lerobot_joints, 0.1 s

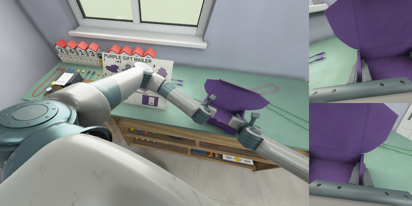R joints 56 45 -93 114 -2 -70 93, 674 -218 827, 83 -1 -56, -1 -100 0, 9. L joints 66 15 -105 103 6 -85 103, 674 -8 827, 83 -1 -56, -1 -100 0, 9. Torso joints 736. Base. Head 31 54. Camera 118 35 1451, 49 31 -82, 52 -85 0
{"right_j1.pos": 56.4, "right_j2.pos": 44.8, "right_j3.pos": -92.8, "right_j4.pos": 114.2, "right_j5.pos": -2.0, "right_j6.pos": -70.0, "right_j7.pos": 93.0, "right_grip.pos": 7, "left_j1.pos": 65.7, "left_j2.pos": 15.0, "left_j3.pos": -104.6, "left_j4.pos": 102.6, "left_j5.pos": 5.5, "left_j6.pos": -85.2, "left_j7.pos": 103.4, "left_grip.pos": 7, "t1.pos": 736.1, "forward.pos": 0.0, "left.pos": 0.0, "turn_left.pos": 0.0, "pan.pos": 31.5, "tilt.pos": 54.4}

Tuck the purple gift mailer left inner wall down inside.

{"right_j1.pos": 56.3, "right_j2.pos": 45.1, "right_j3.pos": -92.8, "right_j4.pos": 114.2, "right_j5.pos": -1.4, "right_j6.pos": -69.1, "right_j7.pos": 92.7, "right_grip.pos": 17, "left_j1.pos": 65.6, "left_j2.pos": 14.9, "left_j3.pos": -104.4, "left_j4.pos": 102.1, "left_j5.pos": 6.0, "left_j6.pos": -84.7, "left_j7.pos": 103.3, "left_grip.pos": 17, "t1.pos": 736.2, "forward.pos": 0.0, "left.pos": -0.1, "turn_left.pos": 0.0, "pan.pos": 31.5, "tilt.pos": 54.4}
